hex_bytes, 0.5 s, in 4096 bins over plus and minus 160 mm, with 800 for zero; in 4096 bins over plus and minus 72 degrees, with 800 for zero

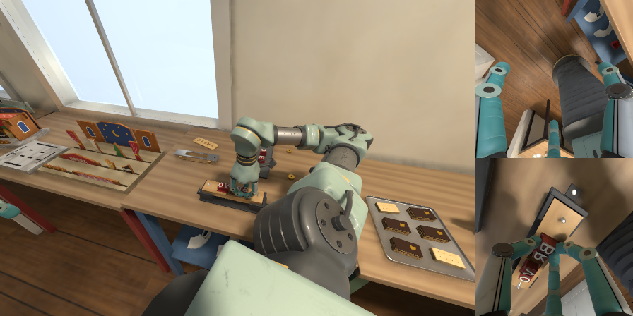R 24 483 397, -2 100 0, -24 0 -97, 18, tips 0 -32 148, 8 6 145, -8 5 145. L -393 237 85, 0 100 0, 46 0 89, 142, tips 0 82 147, 71 -41 147, -71 -41 147. Base. Head -62 39. Camera 555, 0 64 77, 100 0 0

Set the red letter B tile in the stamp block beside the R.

8087FE809800800800FA98007C080D81981980A7E582480D800800800800800800000800800800800800800800800800800800800800800
